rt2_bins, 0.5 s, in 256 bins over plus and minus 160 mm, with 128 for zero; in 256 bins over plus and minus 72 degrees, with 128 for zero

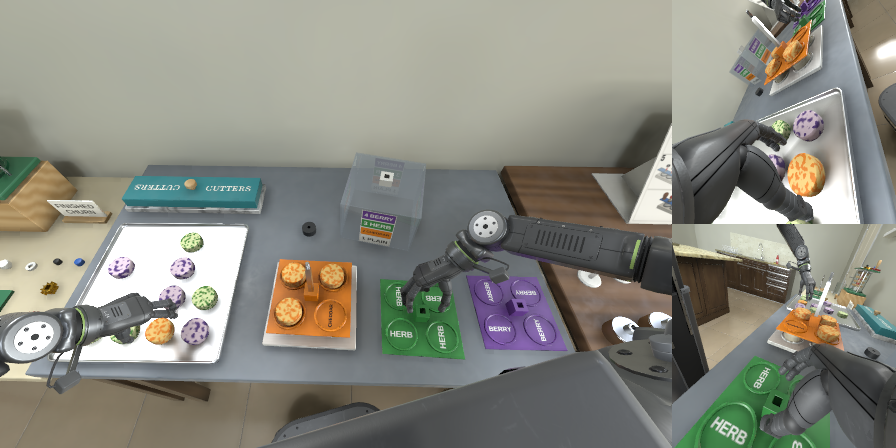R 301 -254 59, -45 14 -88, 30 95 0, 53, tips 12 6 104, 20 72 106, 6 72 105, -9 34 55, -18 34 49. L 399 299 53, 13 6 -99, -43 90 0, 74, tips 12 4 104, 20 -83 106, 5 -82 105, -8 -34 55, -18 -33 50. Base. Camera 124 -18 655, 58 -14 -80, -24 -97 0

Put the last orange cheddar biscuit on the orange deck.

0 128 128 128 128 128 128 88 128 128 128 128 128 128 128 128 128 128 128 128 128 128 128 128 128 104 128 128 128 72 128 120 128 128 134 128 128 135 128 128 128 128 128 128 128 128 128 128
